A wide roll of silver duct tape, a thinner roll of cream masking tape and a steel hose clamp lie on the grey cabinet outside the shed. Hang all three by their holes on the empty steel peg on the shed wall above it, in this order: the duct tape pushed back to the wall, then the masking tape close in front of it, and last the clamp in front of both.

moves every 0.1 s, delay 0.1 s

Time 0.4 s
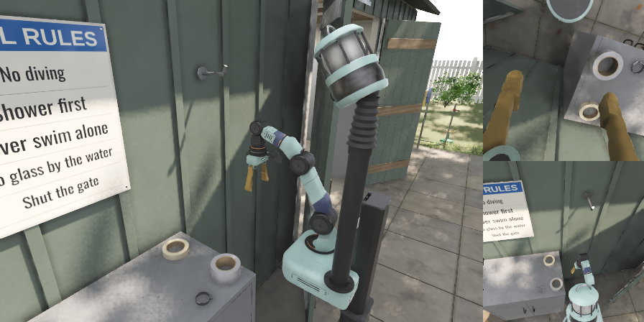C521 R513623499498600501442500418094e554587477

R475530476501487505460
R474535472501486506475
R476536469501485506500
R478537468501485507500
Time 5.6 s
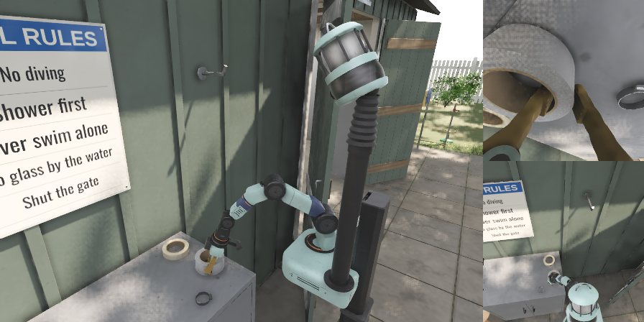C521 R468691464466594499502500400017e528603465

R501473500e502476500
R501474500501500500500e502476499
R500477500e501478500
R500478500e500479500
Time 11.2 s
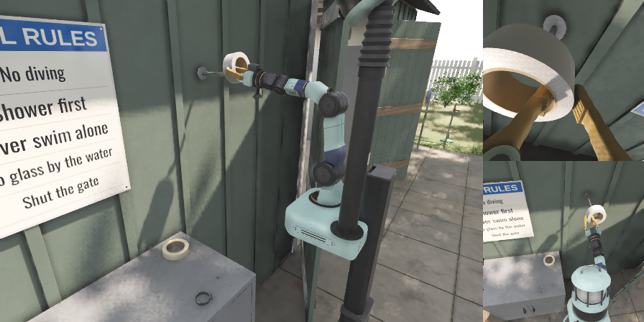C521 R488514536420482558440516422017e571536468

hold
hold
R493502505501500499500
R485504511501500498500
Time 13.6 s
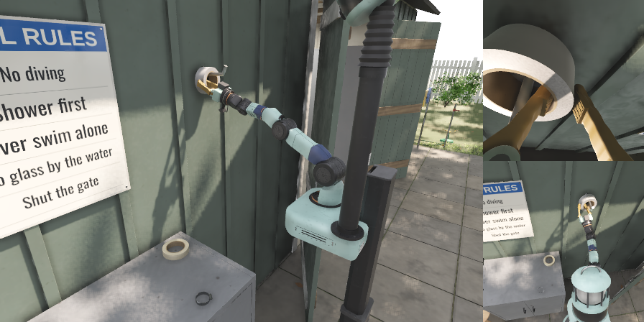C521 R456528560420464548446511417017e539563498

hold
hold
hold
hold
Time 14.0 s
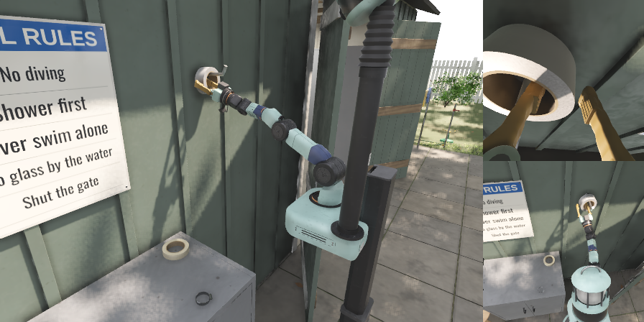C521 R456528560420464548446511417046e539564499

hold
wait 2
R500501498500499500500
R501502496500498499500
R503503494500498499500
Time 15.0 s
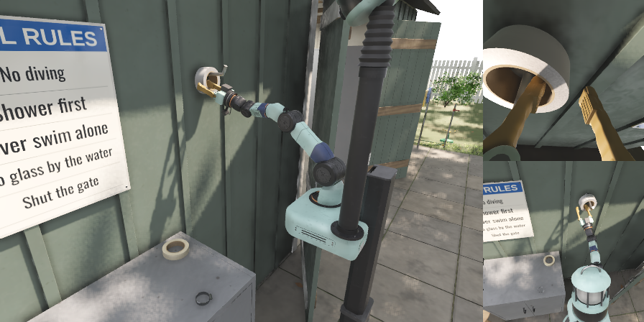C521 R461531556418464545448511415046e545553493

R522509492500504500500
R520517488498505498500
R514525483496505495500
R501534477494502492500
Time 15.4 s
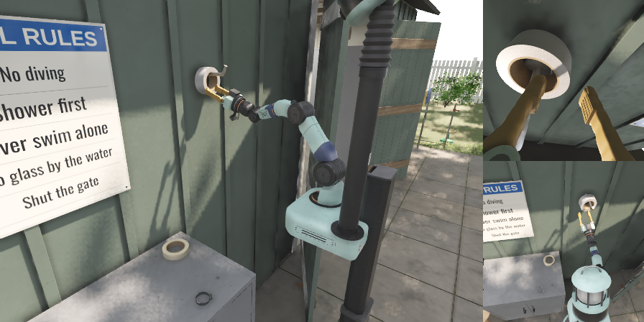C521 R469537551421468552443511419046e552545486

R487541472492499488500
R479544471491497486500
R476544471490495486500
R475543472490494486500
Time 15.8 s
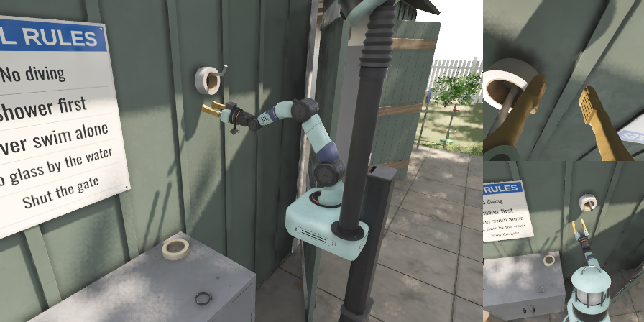C521 R462555539415489552447510416046e551543481

R475543471491494486500
R475542470492493486500
R476541470492493486500
R476542470492493486500
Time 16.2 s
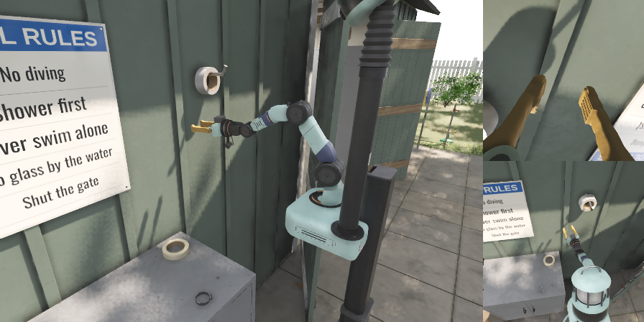C521 R452573526411512544457510410046e546545479

R477542469492492487500
R479541468492492487500
R480541467493492486500
R481541466493492486500
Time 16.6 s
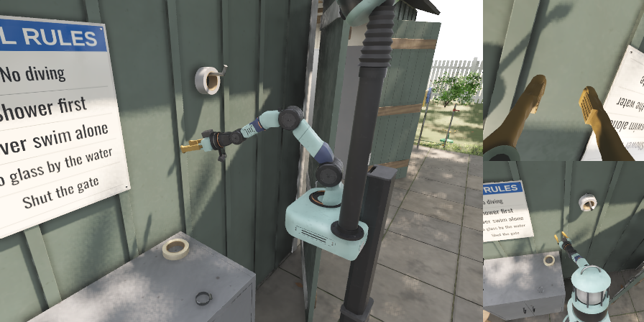C521 R443591513412534532468507405046e539550478

R483541465493493487500
R485541464493493487500
R486541463494493487500
R488540463495494488500
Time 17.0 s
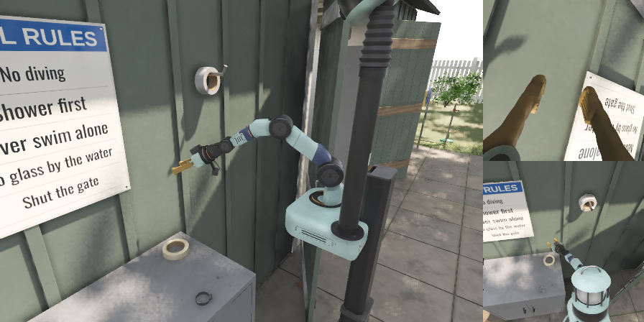C521 R436608498418553520479503402046e531558476

R490537465495495490500
R493528472496496492500
R496519481497497495500
R499510490498498497500
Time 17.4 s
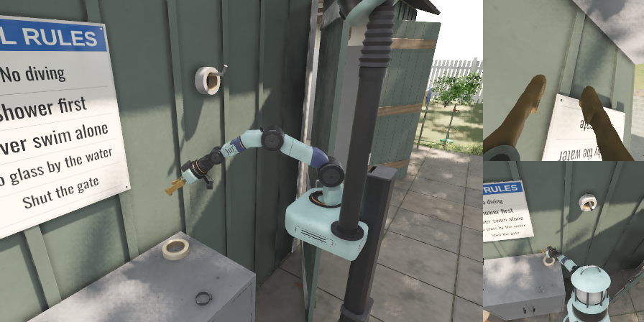C521 R433621487424564512485500401046e525565473

hold
hold
hold
hold
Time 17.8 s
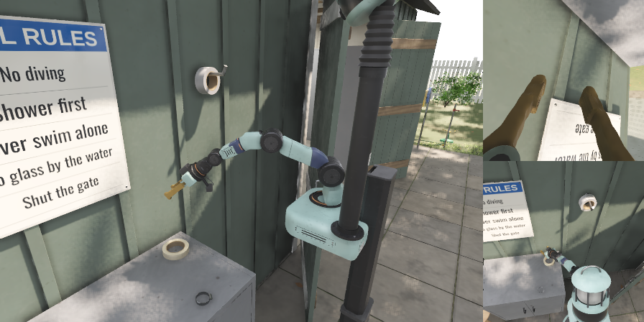C521 R433622486424564511486500401046e525566473

hold
R500502500
R500506500e500506500
R500511501e500512500
R500515501e501516500
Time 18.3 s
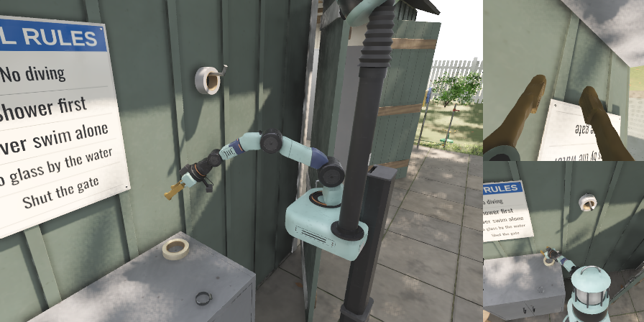C521 R433624486424564511486500401046e525569473

R500519500e500519500
R500524500e500522500
R500526500e499523500
R500523500e500521500
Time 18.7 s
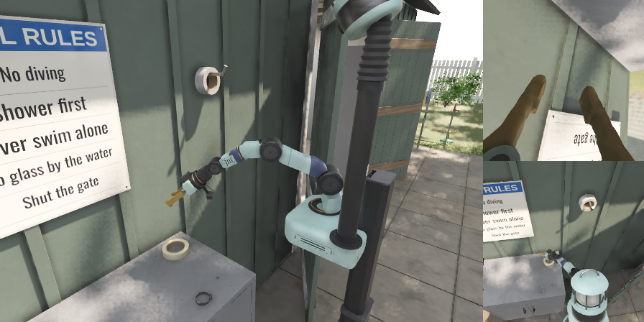C521 R433633486424564511486500401046e525578473

R501521500e500520500
R501520500e500520500
R500520500e500521500
R500520500e500520500
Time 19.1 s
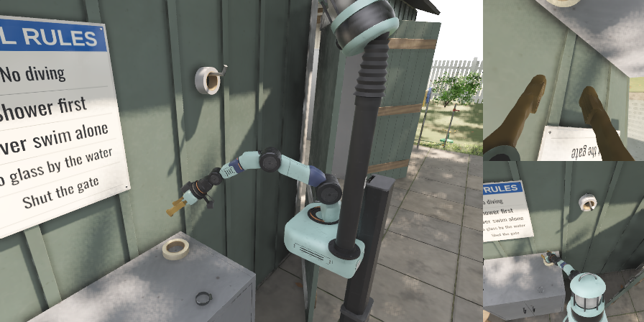C521 R433642486424564511486500401046e525586473

R500520500e500519500
R500519501e500518500
R500517501e501518500
R501517500e501518500
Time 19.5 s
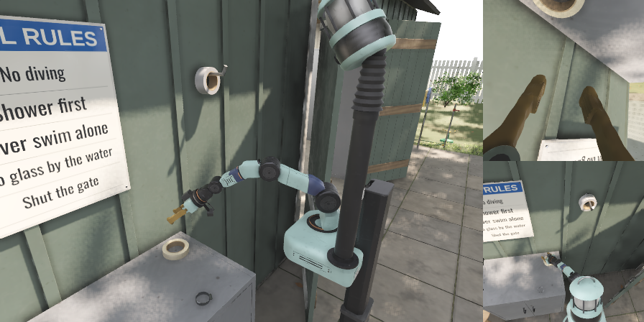C521 R433650486424564511486500401046e525594473

R501519500e501520500
R500522500e500522500
R500521500e500521500
R500520500e500520500
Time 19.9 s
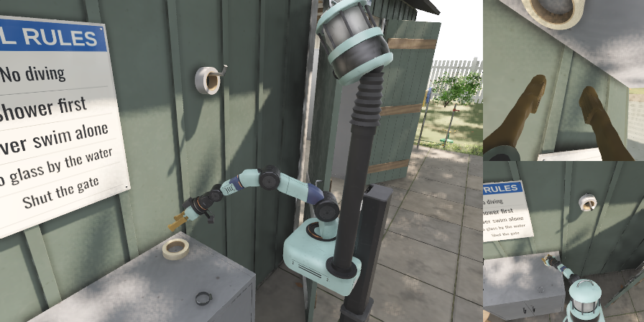C521 R433659486424564511486500401046e525603473

R500520500e500520500
R500519500e500520500
R500520500e500520500
R500519500e501519500
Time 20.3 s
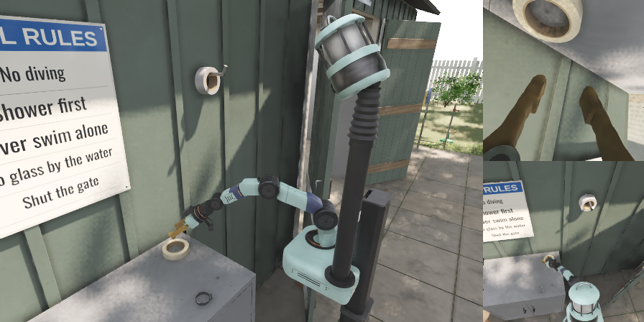C521 R433667486424564511486500401046e525612473

R500518501e501519500
R501519501e501519500
R501521500e500520500
R500520500e500520500
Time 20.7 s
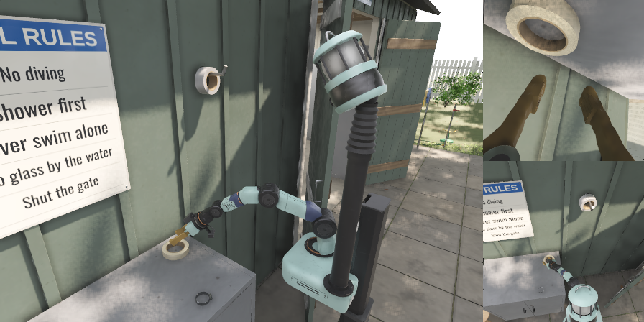C521 R433676486424564511486500401046e525620473

R500519500e500520500
R500519500e501520500
R500517500e501519500
R500512500e501515500
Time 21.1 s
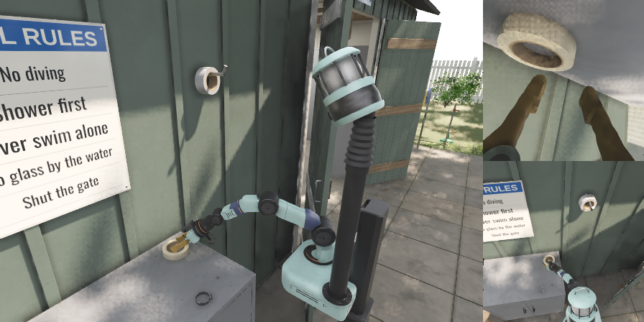C521 R433684486424564511486500401046e525629473

R500507500e501509500
hold
hold
R497504501
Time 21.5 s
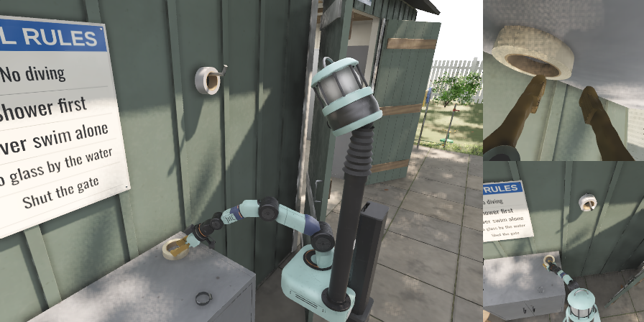C521 R433686486424564511486500401046e525631473

R493510502
R490513503
R489514503
R490514503501500501500
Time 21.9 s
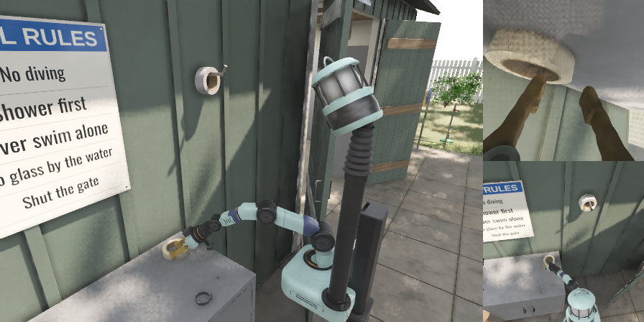C521 R430690486424565511486500401046e522638473

R490514502
R492511501
R495508501
hold
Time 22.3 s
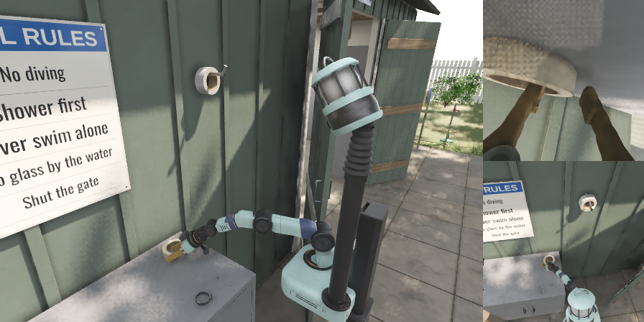C521 R426696487424564511486500401046e520647473

R500502500
hold
hold
hold
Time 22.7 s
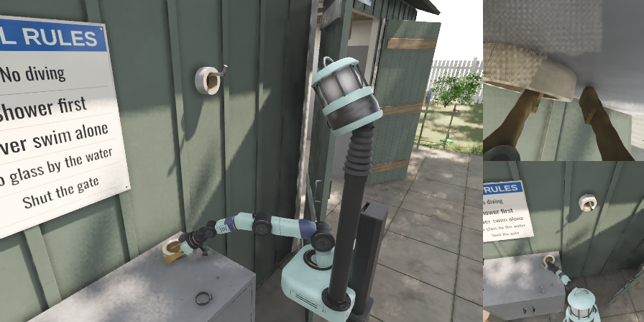C521 R426696487424564511486500401046e520647473

R500499500500500500460
R500499501500500500460
R500500501500500500460
hold
hold
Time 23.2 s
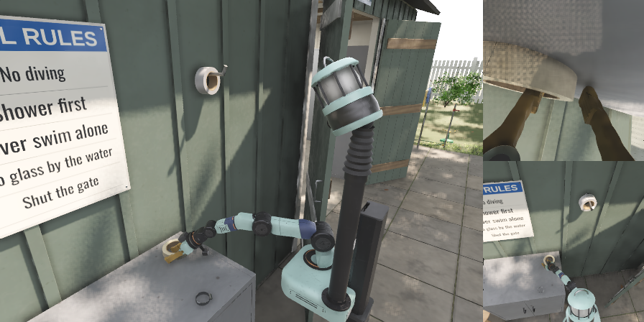C521 R426696487424564511486500401028e520648473

R501500500500500500472
hold
hold
hold
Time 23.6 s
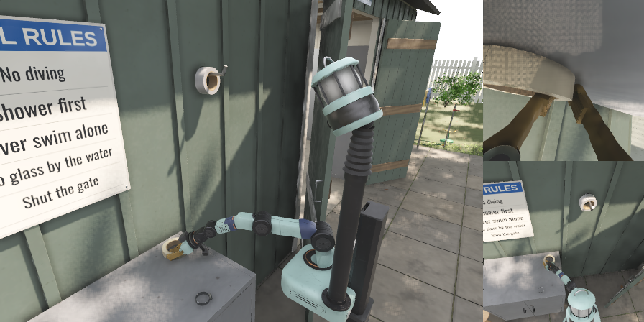C521 R426696487424564511486500401016e520647473

hold
R500499500
R500496500e499497501
R500491500e499492501
R500486500e500487500
R500481500e500483500
R500477500e500479500
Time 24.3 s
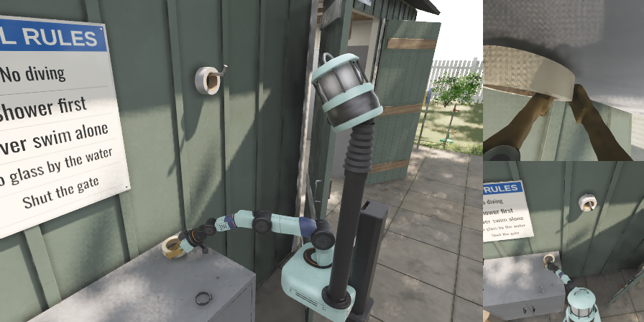C521 R426692487424564511486500401015e520642473

R501474500e500475501
R501475500e500476501
R501478500e500480501
R500483500e500484500
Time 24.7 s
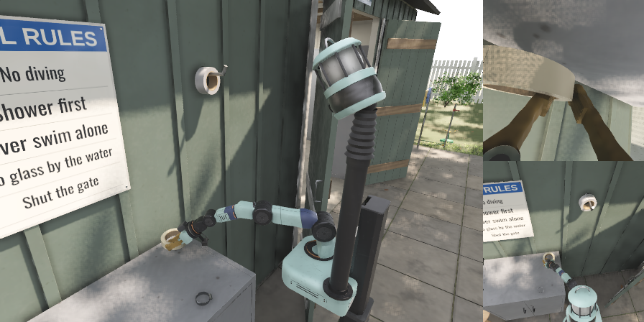C521 R426681487424564511486500401015e520632473

R500484500e500484500
R500483500e500483501
R500482501e500482501
R501479501e499480501
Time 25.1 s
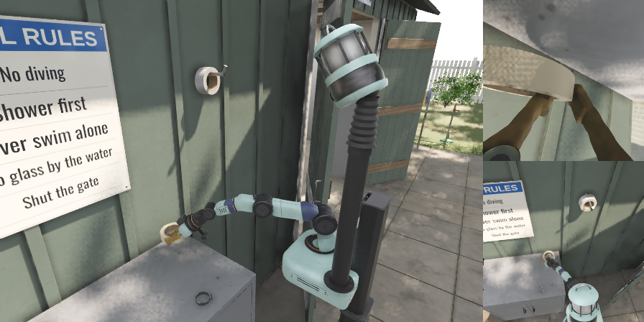C521 R426674487424564511486500401015e520625473

R501481500e500481500
R500484500e500484500
R500481500e500482500
R500481500e500481500
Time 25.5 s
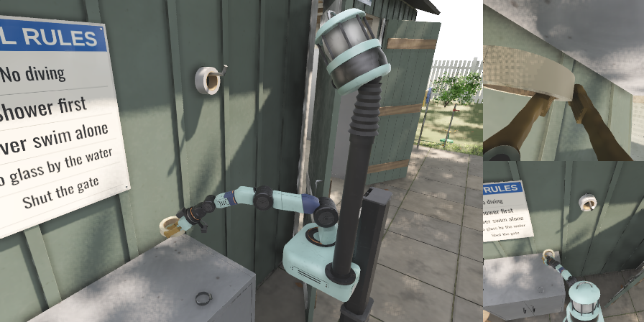C521 R426666487424564511486500401015e520617473

R501480500e500480500
R501481500e500481500
R501483500e499483501
R500484500e500484501
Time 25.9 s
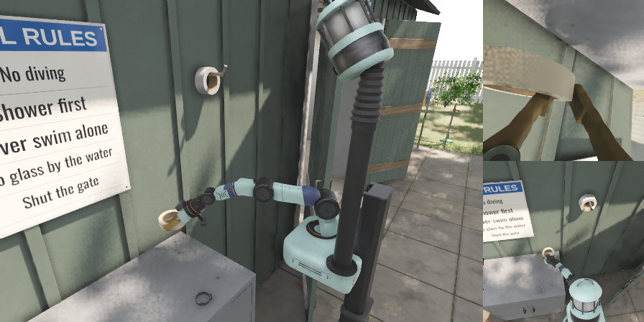C521 R426658487424564511486500401015e520609473

R500483501e500484501
R500484501e500484501
R500480500e500481500
R501478500e499478501
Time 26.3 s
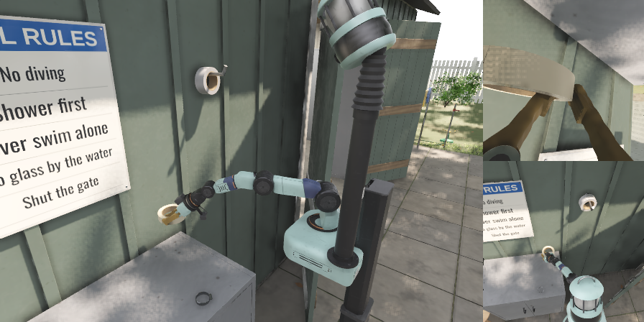C521 R426651487424564511486500401015e520602473

R501479500e500479500
R501481500e500481500
R500483500e500484500
R500483500e500483500
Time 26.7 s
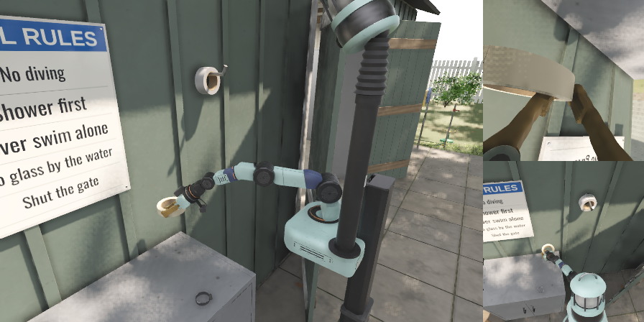C521 R426643487424564511486500401015e520594473

R500481500e500482500
R501481500e499481501
R501483500e500482501
R500485501e500484501
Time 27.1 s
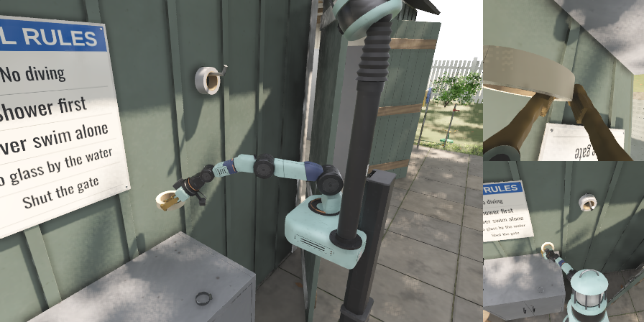C521 R426635487424564511486500401015e520586473

R500489501e499487501
R500494500
hold
hold
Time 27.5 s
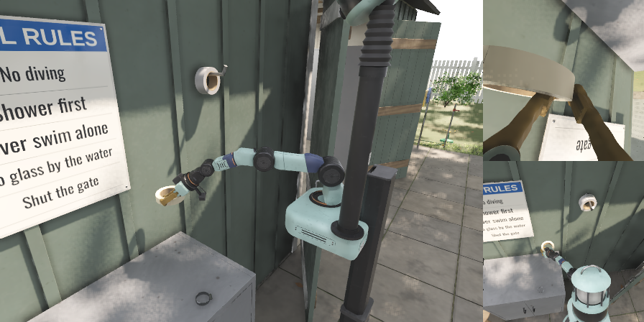C521 R426632487424564511486500401015e520583473

hold
hold
R504490501
R508480501499500499500
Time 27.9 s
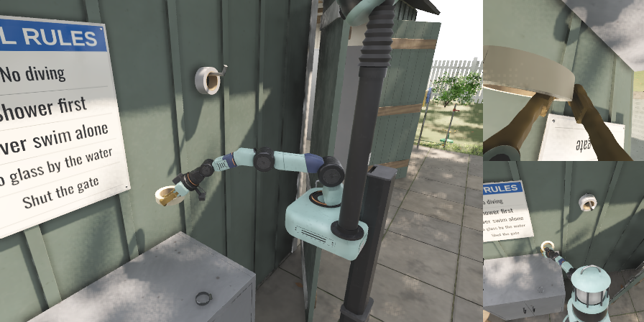C521 R426630487424564511486500401015e520581473

R513466501499501499500
R517455502500501501500
R521448505501501503500
R522446507502502506500
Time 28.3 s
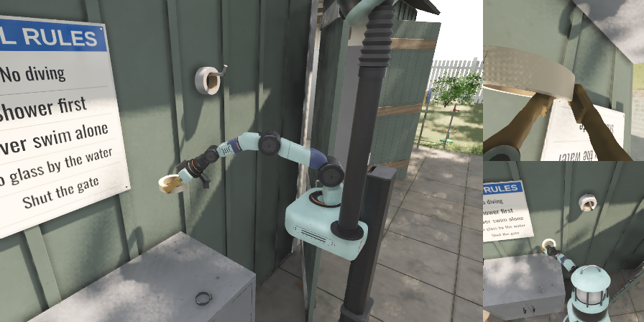C521 R432613488423563512484500401015e527563473

R521445509503502508500
R521446511503502509500
R521446514504502511500
R521446516505503512500
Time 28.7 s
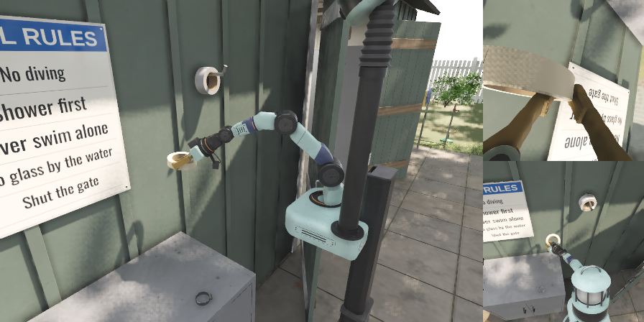C521 R441590493416551517482502402015e540548473

R521447517506503513500
R521450517506504513500
R516462513505503510500
R510476510504502506500
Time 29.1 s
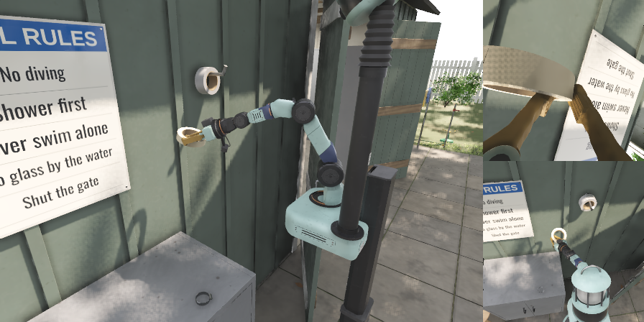C521 R450571499409535524476505403015e551541472

R507484508503502505500
R506485506502501505500
R507486505502501504500
R508485505502501504500
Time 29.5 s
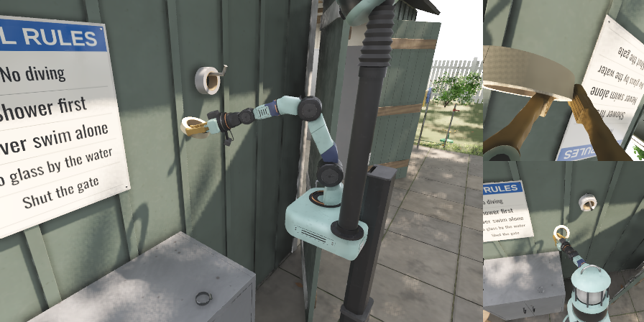C521 R452564501408528527474507404015e555539471

R509483506502501505500
R515471510504502508500
R522458515506504512500
R528451518508505515500
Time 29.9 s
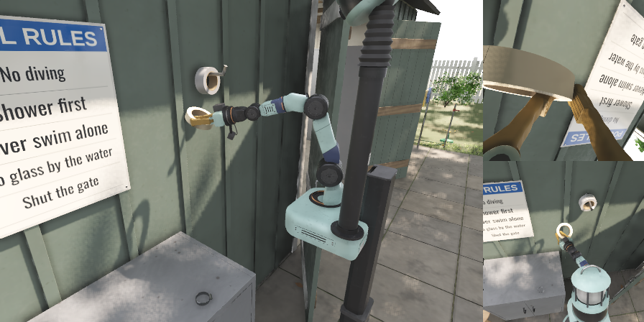C521 R458553505406515531470509405015e562537470

R530449518508506516500
R530450519509507517500
R530451519509508517500
R530453520509508517500
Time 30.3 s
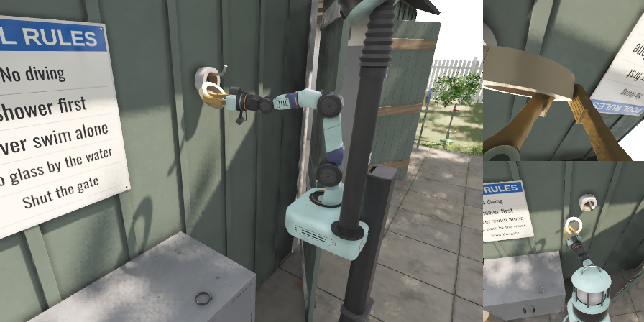C521 R471532512409489540459512410015e570536467

R529455522508509517500
R527459525508509517500
R524463529507509517500
R518471535504508518500
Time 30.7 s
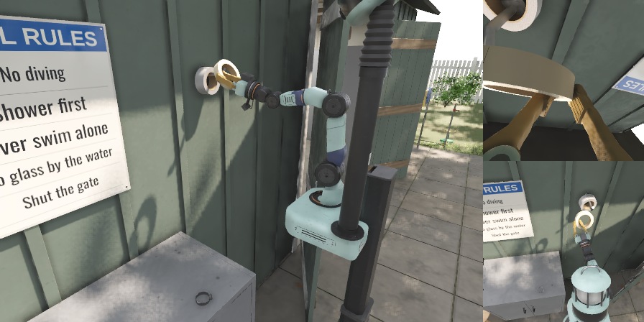C521 R482514522420463547446510416015e572536467

R512480540500507518500
R505490536498505514500
R501498526497503510500
R500500514
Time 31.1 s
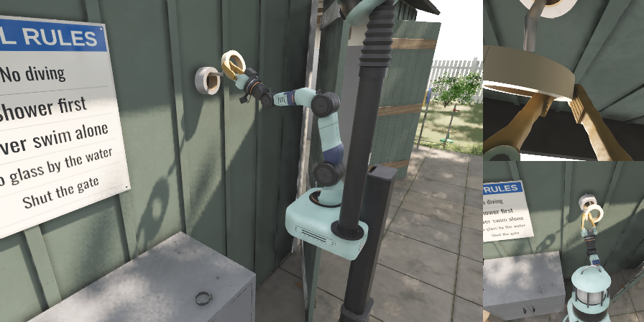C521 R484509536432449553440497420015e564537473

R501500504499501502500
R501500500
hold
hold
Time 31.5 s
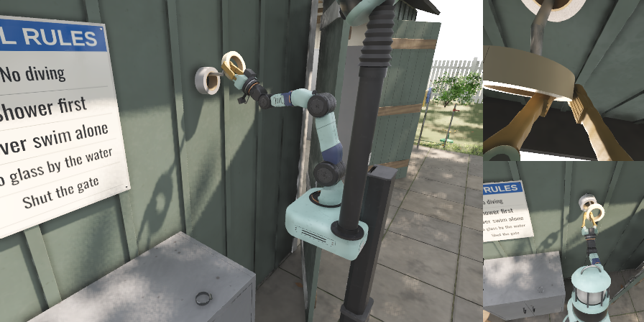C521 R484509537434448554439495421015e564537474

R493502506501500501500
R487505511
R481508515501500502500
R478510518502500503500
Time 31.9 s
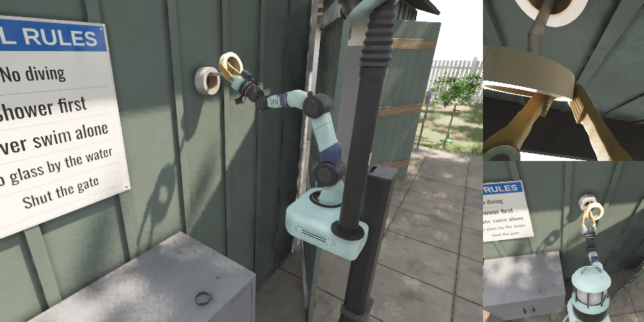C521 R480511541435447554440494421015e558539478

R477511519503501505500
R478512518504501506500
R479513517505500507500
R480515516506499507500
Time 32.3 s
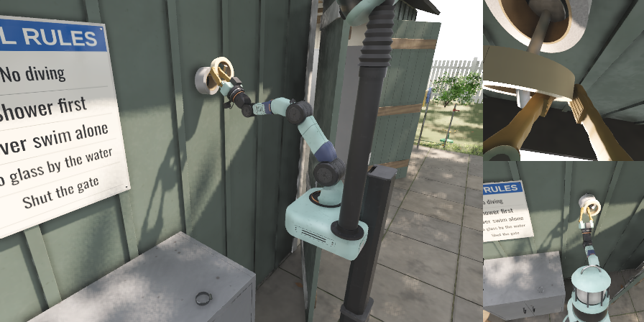C521 R470516548440438551440494421015e545549488

R483516515506499507500
R487515512505499506500
R491512509503499504500
R494510506502499503500
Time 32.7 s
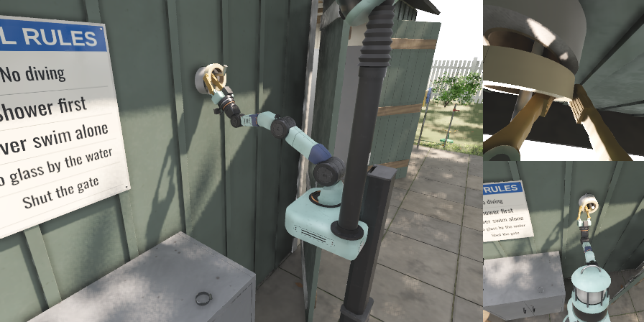C521 R463522554445430545441494419015e536564495

R497508503
R498506502501499500500
hold
R499501501500500500500
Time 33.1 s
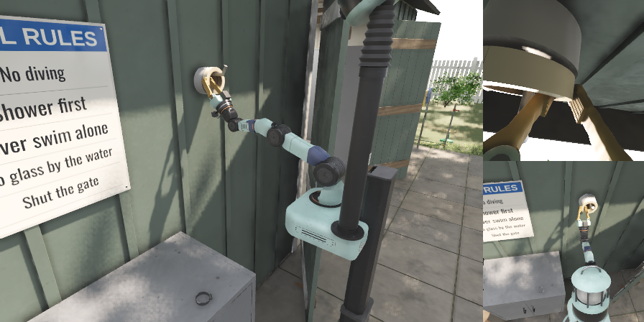C521 R462525555445428543442495418015e534569497

hold
hold
R500500500500500500540
R500500500500500500540
R500500500500500500540
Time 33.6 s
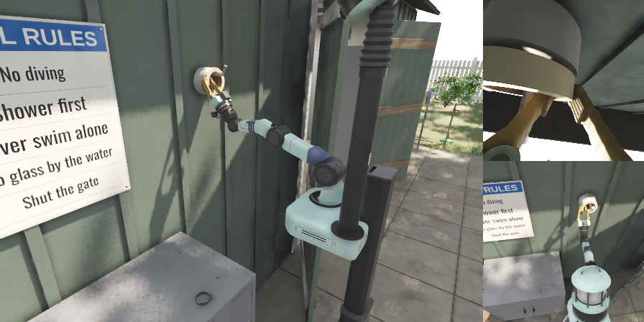C521 R462525555446428544442494419015e534570497

R500500500500500500540
R500500500500500500540
R500500500500500500533
hold
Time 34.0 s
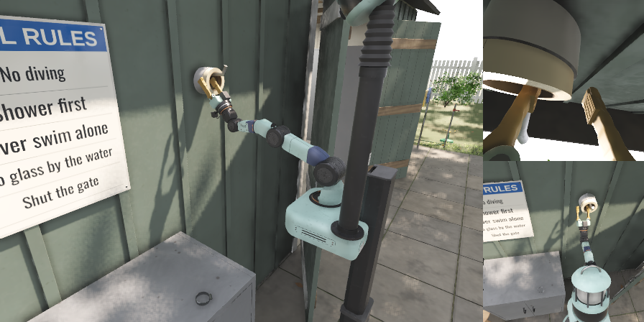C521 R462525555446428544442494419058e534570497

hold
hold
hold
R501502500
